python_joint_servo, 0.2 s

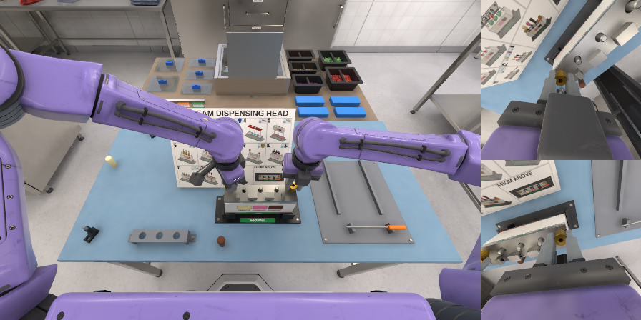R joints 101 52 73 124 -60 -94 -76, 405 -158 164, 0 1 -100, -9 -100 -1, 22. L joints 130 11 47 112 -41 -58 28, 405 33 164, 0 0 -100, -87 -50 0, 22. Torso joints 814. Base. Head 0 55. Camera 121 -1 694, 58 0 -82, 0 -100 0
right.servo_j([1.764, 0.913, 1.270, 2.159, -1.054, -1.649, -1.326])
right.gripper.move(0.022)
left.servo_j([2.275, 0.193, 0.812, 1.961, -0.720, -1.017, 0.496])
left.gripper.move(0.022)
torso.move(0.814)
base.move(0.000, 0.000, 0.000)
head.move(0.001, 0.958)

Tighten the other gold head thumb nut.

right.servo_j([1.838, 0.886, 1.190, 2.147, -1.037, -1.599, -0.759])
right.gripper.move(0.000)
left.servo_j([2.164, 0.291, 0.909, 1.961, -0.828, -1.143, 0.010])
left.gripper.move(0.000)
head.move(0.001, 0.955)
